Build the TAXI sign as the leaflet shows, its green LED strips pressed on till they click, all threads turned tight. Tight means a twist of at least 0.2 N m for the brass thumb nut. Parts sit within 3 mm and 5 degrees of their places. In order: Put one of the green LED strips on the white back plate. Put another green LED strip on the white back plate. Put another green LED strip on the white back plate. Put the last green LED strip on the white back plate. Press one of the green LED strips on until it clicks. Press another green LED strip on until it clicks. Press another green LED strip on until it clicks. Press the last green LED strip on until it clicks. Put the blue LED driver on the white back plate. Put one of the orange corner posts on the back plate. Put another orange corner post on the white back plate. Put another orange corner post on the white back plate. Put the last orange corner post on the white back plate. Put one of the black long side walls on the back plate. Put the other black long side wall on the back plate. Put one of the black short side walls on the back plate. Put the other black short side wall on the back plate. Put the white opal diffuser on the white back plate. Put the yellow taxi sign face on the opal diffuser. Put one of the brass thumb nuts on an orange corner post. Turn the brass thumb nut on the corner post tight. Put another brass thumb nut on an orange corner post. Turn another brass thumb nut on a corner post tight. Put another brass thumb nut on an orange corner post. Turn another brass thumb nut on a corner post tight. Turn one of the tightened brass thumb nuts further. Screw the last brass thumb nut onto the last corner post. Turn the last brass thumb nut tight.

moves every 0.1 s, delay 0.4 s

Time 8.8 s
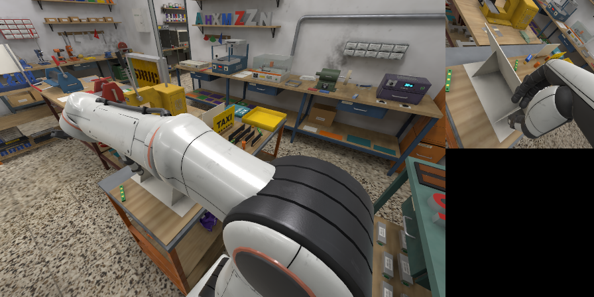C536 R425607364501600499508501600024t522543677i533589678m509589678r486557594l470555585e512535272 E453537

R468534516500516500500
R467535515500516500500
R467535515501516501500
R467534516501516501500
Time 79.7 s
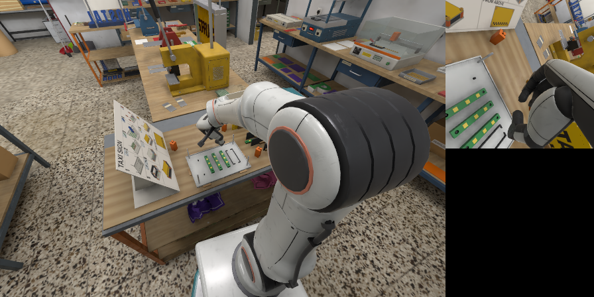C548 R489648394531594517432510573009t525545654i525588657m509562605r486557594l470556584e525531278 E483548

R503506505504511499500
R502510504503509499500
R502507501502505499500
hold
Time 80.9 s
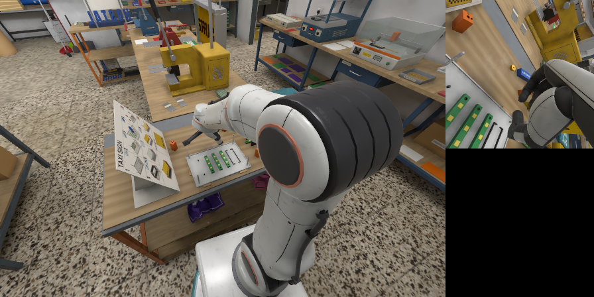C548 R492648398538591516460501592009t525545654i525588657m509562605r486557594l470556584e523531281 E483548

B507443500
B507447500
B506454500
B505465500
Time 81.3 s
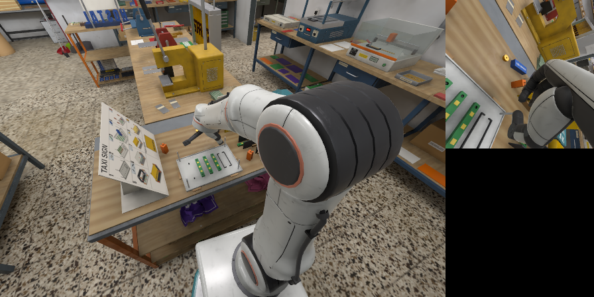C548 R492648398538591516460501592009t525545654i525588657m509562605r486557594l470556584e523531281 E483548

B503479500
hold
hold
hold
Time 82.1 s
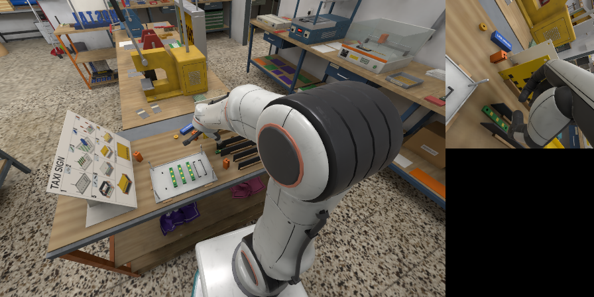C548 R492648398538591516460501592009t525545654i525588657m509562605r486557594l470556584e522531281 E483548

R497535498
R497536498
R500534499500500501500
R501529499
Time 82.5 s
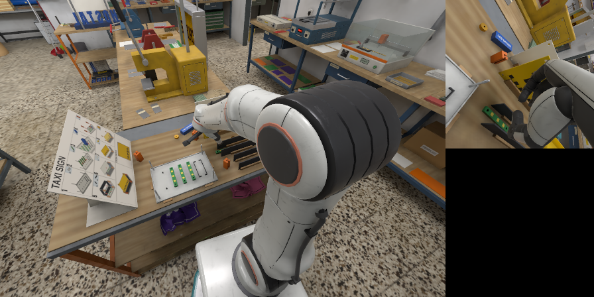C548 R491650398538591516460501592009t525545654i525588657m509562605r486557594l470556584e522532282 E483548

R502524499
R503520500
R504515501
R504511500
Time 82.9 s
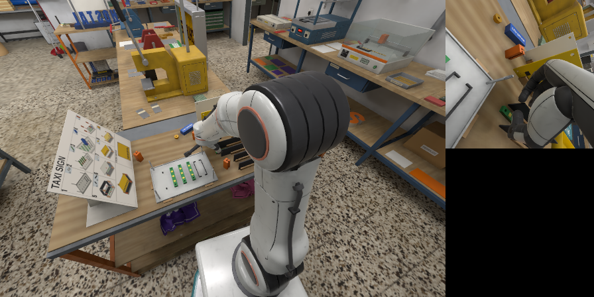C548 R491666398538591515460501592009t525545654i525588657m509562605r486557594l470556584e517534292 E483548

hold
R502505498
R502505499m499500501
hold
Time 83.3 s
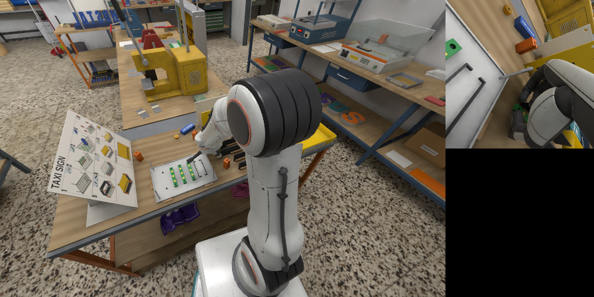C548 R491675398538591516460501592009t525545654i525588657m509562605r486557593l470556584e514536298 E483548

Rr499500502
R503502499499503500500m500501501
R504500499499505500500t500503500i500497500
R503500500499504501500t500505500i500495500r500500501
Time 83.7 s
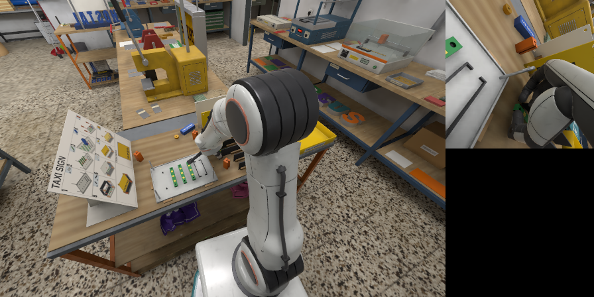C548 R491675399538591517460500592009t525545654i525588657m509562605r486557593l470556584e514536299 E483548

Ri501494500
Rt500503500i501494499
Rt500502500i501494499
Rt500499499i500499499m500500499
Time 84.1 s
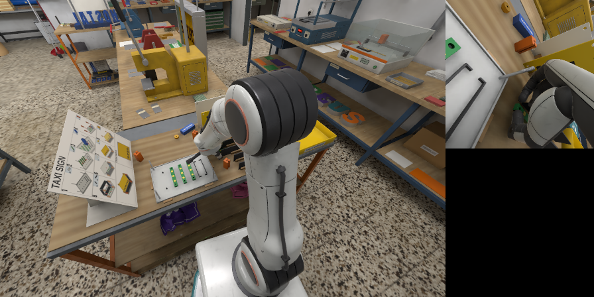C548 R492675398539591516463500593009t525545654i525588657m508562606r486557594l470555584e514536299 E483548

Rt500501498i500498498m500500497r500500498l500500498
Rt500503498i500497498m500499495r500500496l501500496
Rm500500495r500500496l501501496
Rt500504499i500496499m500500495r500500496l501501496
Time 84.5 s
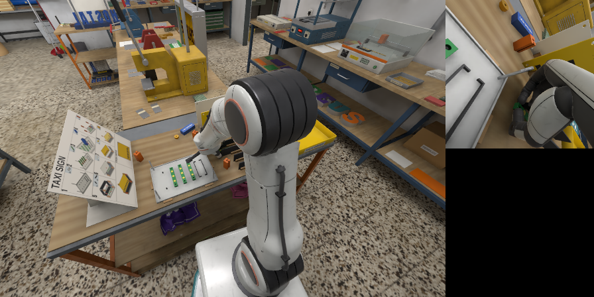C548 R492675398538591515464500593002t525549655i526582657m508562606r486557594l470555584e514536299 E483548

Rm500500496r500500496l501501496
Rm500500496r500501496
Rt501504499m500500496r500501496l500501497
Rm500500496r500501496l500501497
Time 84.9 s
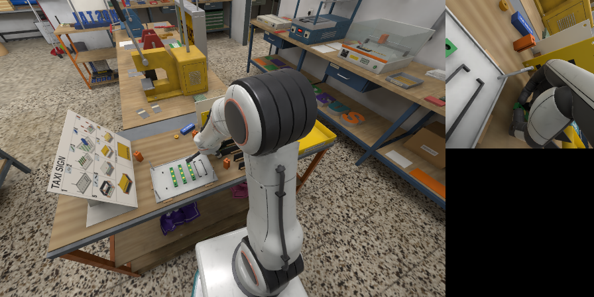C548 R492675398538591515464500593001t524549654i526581656m509562601r486557590l470556581e514536299 E483548

R497499498m500500496r500501496l500501497
R493499496m500501496r500501497l500501497
R490499495r499501497
R488500495m500501499r499502499
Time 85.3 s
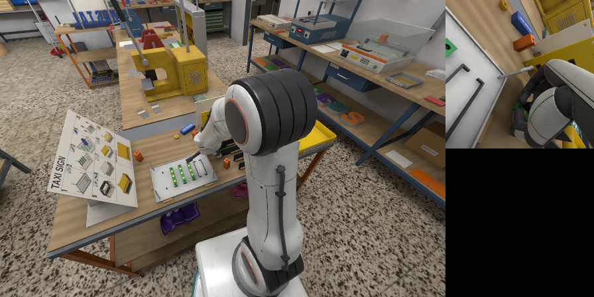C548 R492675398538591514465500593001t524549654i526581656m509562595r486558585l470557577e514536299 E483548

R487500495m500500501l501500501
R487500494t500502499i500498499m500500503r500501502l501499503
R488500494m500499504r500499503l501499503
R489500495t501502499m500499504r500499503l501499503
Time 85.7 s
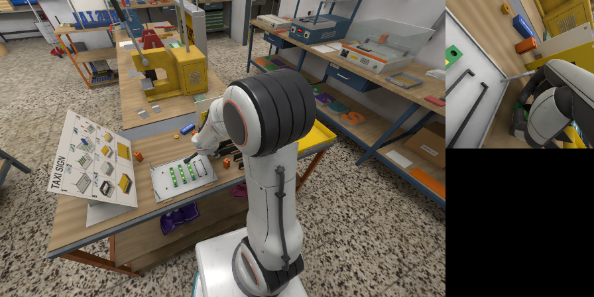C548 R489675397538591514465500594002t524549654i526581657m509563590r486559581l469559573e513536298 E483548

R493500497r500499502
hold
hold
Rt501503499i501497499m500501500
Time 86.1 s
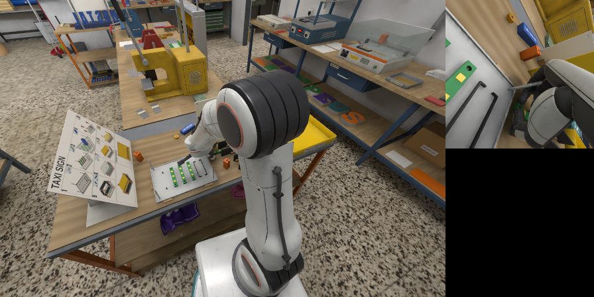C548 R483675395538591514465500594002t524549654i526581657m509563593r486560583l469558575e511537298 E483548

hold
Rt500501500i500499500m500500499
Rt500499500i500501500m500499500
Rt500498500i499502500
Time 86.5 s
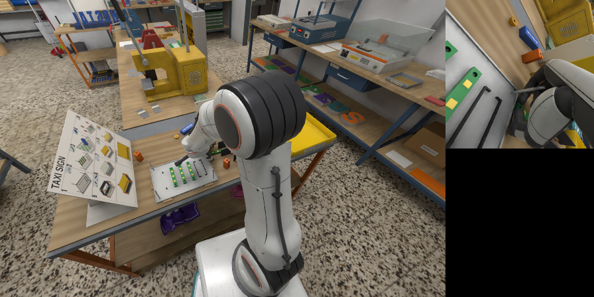C548 R482675394538591514465500594001t524549654i526581657m509562595r486559585l470557577e510537298 E483548

Rt500498500i499502500
Rt500497500i499503500
Rt500496500i499504500
Rt500498500i499504500m500500503r500500503l500499502
Ri500503500m500498505r500499506l500500504
Rm500500504r500499507l500500504
R502499500t501499501i500501500m500500503r500498504l500500502
R507499502m500500503r500500503l500500502
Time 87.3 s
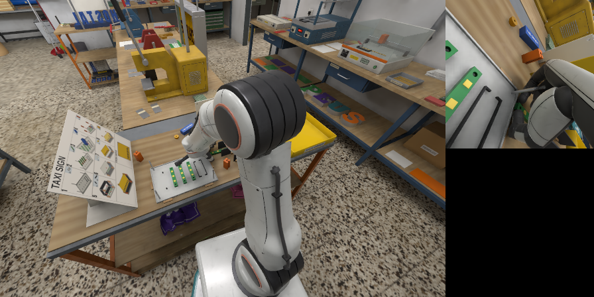C548 R482676394538591514465500594007t524545654i525586657m509562595r486559585l470557577e510537298 E483548

R512499504500499500500m500500503r500500502l500500502
R515499505m500500503
R515499505500499500500m500501503l501499501
R510501503l501499501
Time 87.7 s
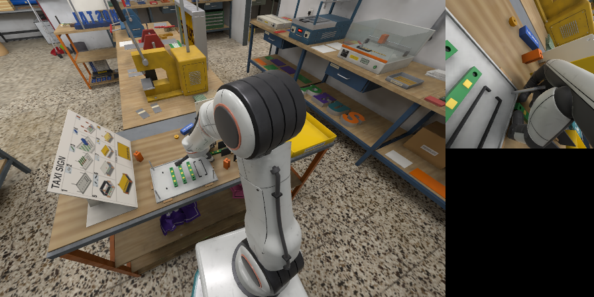C548 R482676394538591514465500594009t524544654i525589657m509561600r486557592l469557581e510537298 E483548

R506504501m500501502
Rl500499501
R502503499
hold
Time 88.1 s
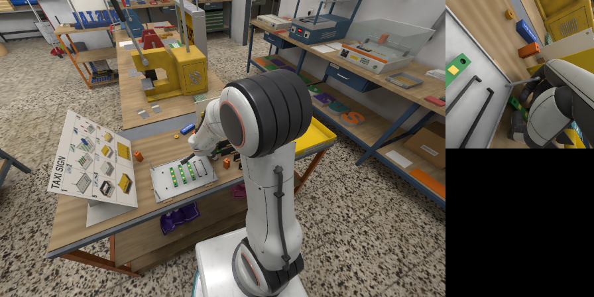C548 R487676397538591515463500593010t525543655i525589657m509561604r486557594l469557583e512536298 E483548

Rt499501500
Ri499501500l501500500
R502502499
R502501499
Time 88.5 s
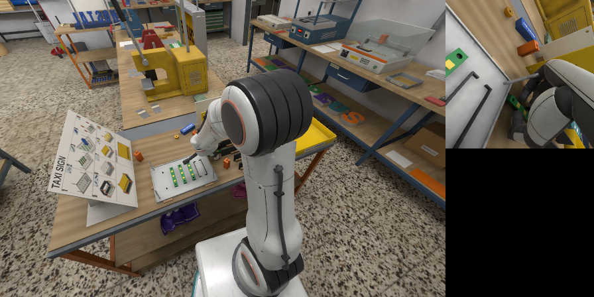C548 R488676397538591515463500593011t525543655i525589656m509561605r486557594l469555584e512537299 E483548

Rt500505500i500496501
hold
Ri501495500
Rt501502500i501495500
Rt500502500i500495500
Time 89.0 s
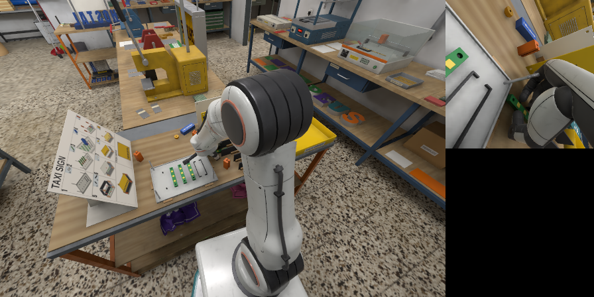C548 R488676397538591515463500593010t524544655i525589656m509561605r486557594l470555584e512537299 E483548

Rt500503500i500495500
Rt500499500i500499500
Rt501501499i501497499m500500499r500500499l500500499
Rt501503498i501495498m500500495r500500496l500500496
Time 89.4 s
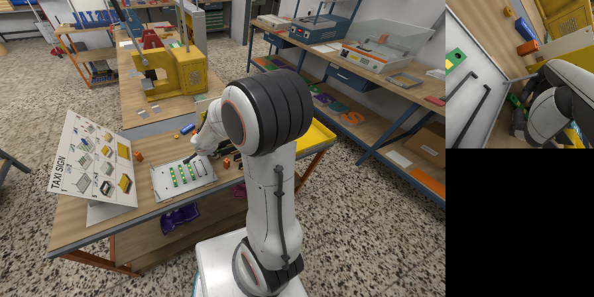C548 R488676397538591515463500593003t524549655i525585657m509561605r486557594l470555584e512537299 E483548

Rt501504498i501495498l501501496
Rt500505498i500495498m500500495r500500496l501501496
Rm500500495r500500496l501501496
Ri501495498r500500496
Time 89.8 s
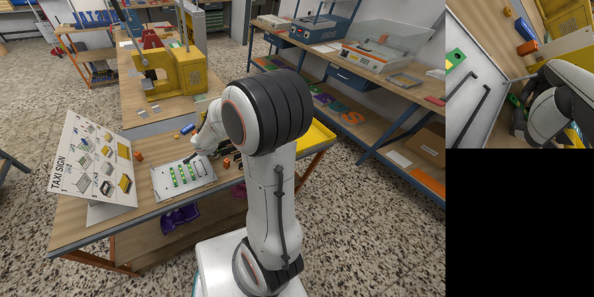C548 R488676397538591515463500593002t525550655i526584657m509561605r486557593l470555584e512537299 E483548

Rm500500496r500501496l500501497
Rm500500496r500501496l500501497
R501499498m500500496r499501496l500501497
R501495498m500501496r499501496l500501497
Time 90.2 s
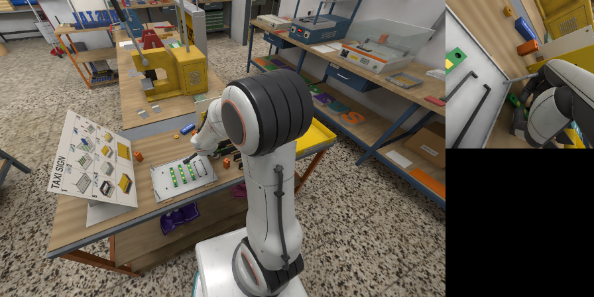C548 R488676397538591515463500593001t524551654i525583656m509562597r486557587l470556578e512537299 E483548

R500491499500499500500t501503499i501496499m500501497l500501498
R500489500t501502499i500498499m500502499r500502499
R501492499t501501499i500498499m500500502r500502501l501500502
R501496499m500500504r500501503l501499503
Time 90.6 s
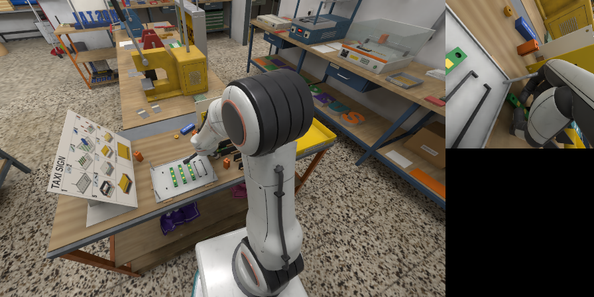C548 R489676397538591515463500593000t524551654i526583656m509562592r486558582l470558574e513536299 E483548

Rt500502499m500499504r500500503l501499503
R500499500r500499502l500499502
hold
hold
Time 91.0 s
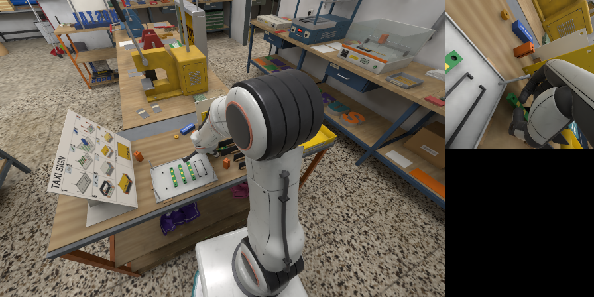C548 R489672397538591515462500593002t525550654i526583656m509563592r486560582l469558574e514535296 E483548

hold
hold
R501500499
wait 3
R500487499
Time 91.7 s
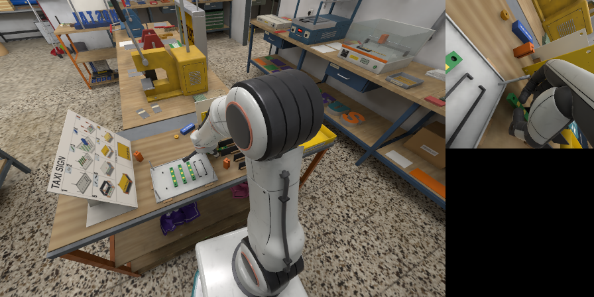C548 R488672397538591515462500593002t525550654i526583656m509562595r486559584l469557576e514535296 E483548

R501474497
R504466494500498500500t500503499m500500501r500500501l501500501
R505464489499495500500
R499464482499490499500r500501500l501500500
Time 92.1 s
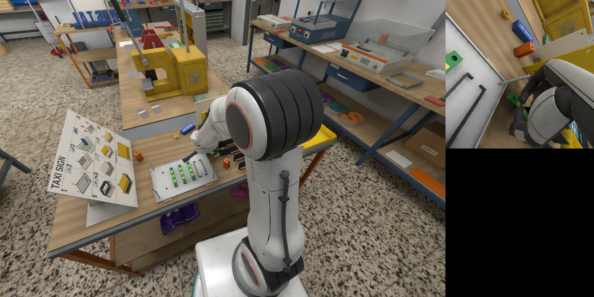C548 R489672397538591515462501593002t525550654i526583656m509562595r486559584l469557576e514535296 E483548

R492468477499486499500t500503499i500497499m500501499r499501498l500501499
R484480474499483499500t500504499m500501497r499501497l500501498
R478490475499482499500i501496498m500501496r500501496l500501497
R476496476499482499500t501505498i501495498m500501496
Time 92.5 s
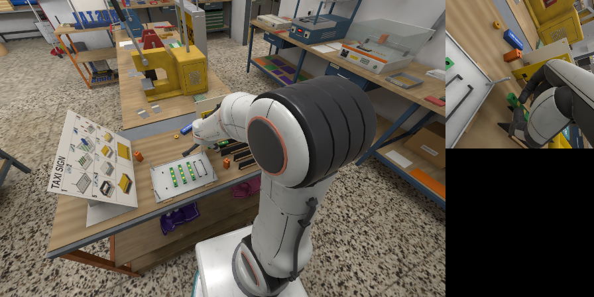C548 R489657394537591517457500590002t525550654i525583656m509562595r486559585l470557577e520532285 E483548

R475497477499482499500r500501497l500501498
R475498477498482499500m500500498
R475500477498482499500m500500499
R477501481499483500500
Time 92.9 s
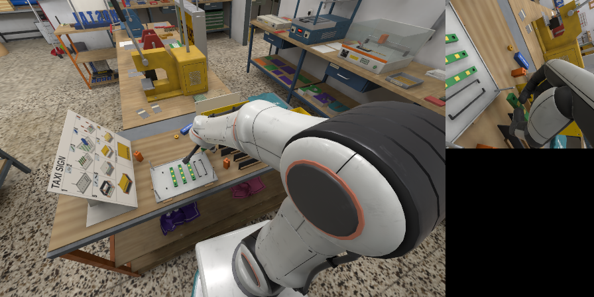C548 R481649384533591526435502576002t524550654i526583656m509563592r486560582l469558574e527531271 E483548

R479502482499485500500
R480503484498486500500
R481504484498486500500
R481505485499486500500
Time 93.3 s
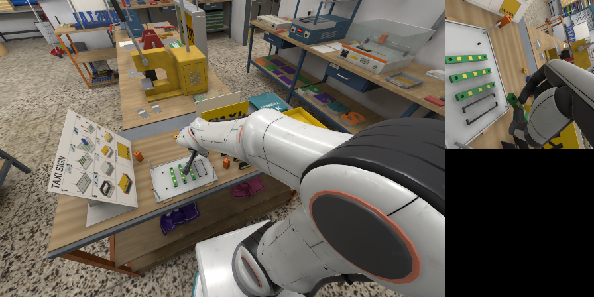C548 R470648374528590534417504556002t525550654i526583656m509564589r486561580l469559573e530531265 E483548

R481505485499486500500
R481506486498485500500
R481507487498484500500
R479509486499483500500
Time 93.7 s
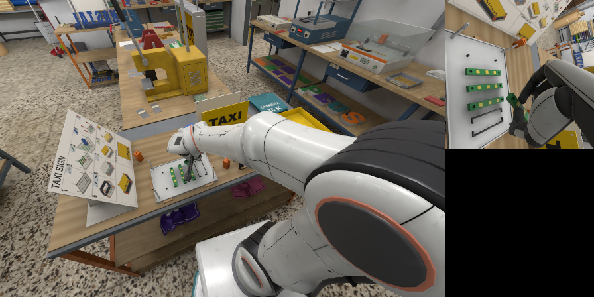C548 R462649368521590538407506537002t525550654i526583656m509564589r486561580l469559573e531531265 E483548

R478511486499482499500
R478511487499481499500
R478512488498481500500
R479513488498482500500
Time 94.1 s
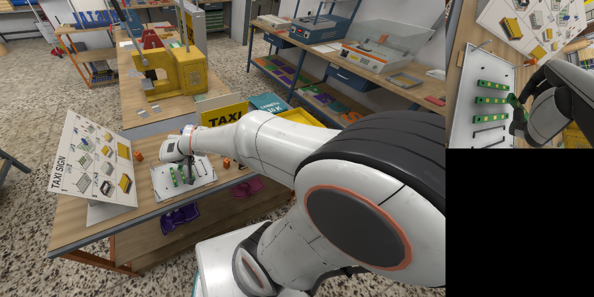C548 R453652362513590541401507514002t525550654i526583656m509564589r486561580l469559573e530531267 E483548

R479514488499482500500
R479515488499482500500
R481517489499484500500
R485518492499489500500
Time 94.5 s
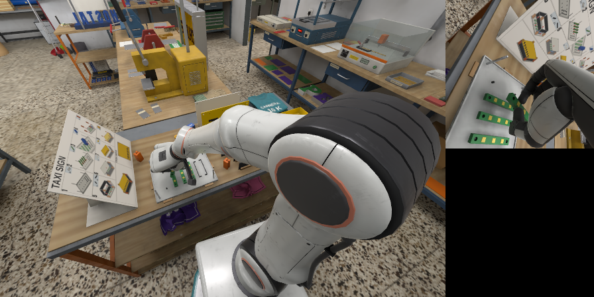C548 R443658357503591542401509486002t525550654i526583656m509564589r486561580l469559573e525531274 E483548

R491515494499493500500
R496507497
hold
Rt500504498i500496499l501500499
